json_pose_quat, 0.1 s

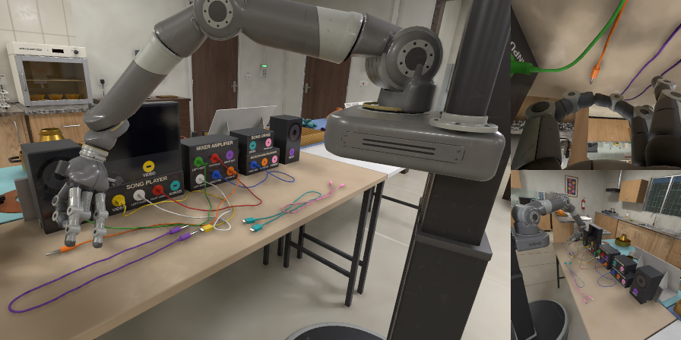R 691 420 67, 2 50 -86, -100 8 3, 0, tips 0 -14 158, 30 102 173, 0 6 159, -30 101 173. Base. Camera -7 718 437, 47 -82 -32, -86 -51 4
{"arm": {"position": [0.691, 0.420, 0.067], "rotation": [0.182, -0.651, 0.713, 0.188], "gripper": 0.000, "thumb": [0.000, -0.014, 0.158], "index": [0.030, 0.102, 0.173], "middle": [0.000, 0.006, 0.159], "ring": [-0.030, 0.101, 0.173]}, "base": [0.000, 0.000, 0.000]}

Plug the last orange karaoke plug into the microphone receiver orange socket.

{"arm": {"position": [0.691, 0.420, 0.066], "rotation": [0.180, -0.651, 0.713, 0.186], "thumb": [0.000, -0.012, 0.157], "index": [0.030, 0.106, 0.170], "ring": [-0.030, 0.106, 0.170]}}
